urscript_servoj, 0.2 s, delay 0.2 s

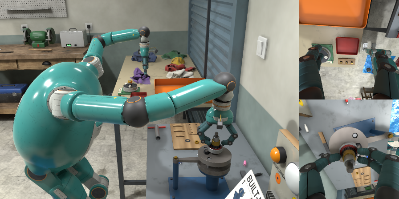R joints 110 64 -67 61 -85 103 34, 620 -322 206, -5 2 -100, -98 18 5, 36, tips 0 -28 130, 12 26 131, -12 26 131. L joints 125 122 -87 109 -72 100 -75, 362 499 252, 1 0 -100, 0 -100 0, 126, tips 0 75 145, 12 -74 147, -12 -74 147. Torso joints 397. Base. Camera 392 -1140 726, -1 92 -38, 100 0 -2
servoj([1.9158, 1.1091, -1.1632, 1.0577, -1.4904, 1.7912, 0.5852]) # right
rq_move(182) # right
set_thumb([0.000, -0.028, 0.130]) # right
set_index([0.012, 0.026, 0.131]) # right
set_middle([-0.012, 0.026, 0.131]) # right
servoj([2.1815, 2.1226, -1.5187, 1.8963, -1.2642, 1.7418, -1.3101]) # left
rq_move(0) # left
set_thumb([0.000, 0.075, 0.145]) # left
set_index([0.012, -0.074, 0.147]) # left
set_middle([-0.012, -0.074, 0.147]) # left
set_torso([0.397])
set_base([0.000, 0.000, 0.0000])

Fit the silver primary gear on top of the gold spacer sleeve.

servoj([1.9646, 1.0528, -1.1569, 1.0520, -1.4872, 1.8191, 0.6927]) # right
rq_move(181) # right
set_thumb([0.000, -0.027, 0.130]) # right
set_index([0.012, 0.025, 0.131]) # right
set_base([0.000, 0.000, 0.0002])
